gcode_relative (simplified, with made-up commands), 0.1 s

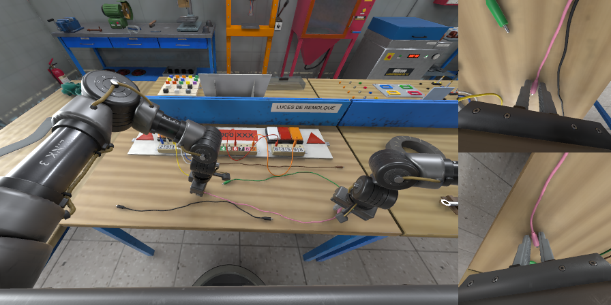R 372 -420 14, 16 -14 -98, 66 76 0, 17. L 455 116 14, 5 20 -98, -97 24 0, 17. Base. Head 0 49. Camera 128 0 621, 66 -1 -75, -1 -100 0

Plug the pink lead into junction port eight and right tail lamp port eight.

T1 G91 G1 X0.0 Y0.1 Z0.0 A-0.3 B0.0 C0.0 S0.2
T2 G91 G1 X0.0 Y0.0 Z0.0 A0.0 B0.0 C0.0 S0.0
